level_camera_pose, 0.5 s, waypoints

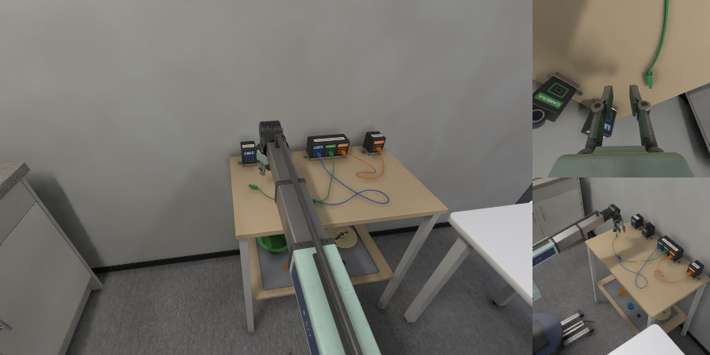R -4 624 871, -7 95 30, -63 19 -75, 27. Base. Camera 709, 0 61 79, 100 0 0
R499656468493595530437519425027 B500500500

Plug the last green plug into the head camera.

R489660462457587523454500411027
